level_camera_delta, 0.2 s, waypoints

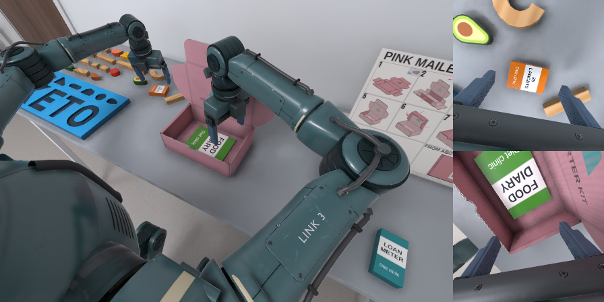R -1 416 390, 1 100 0, 71 -1 71, 92. L -293 478 729, 2 99 17, 99 0 -15, 100. Base. Camera 1303, -1 80 61, 100 1 0

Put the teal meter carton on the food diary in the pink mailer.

R543500465500518500495 L500500500 B500500500
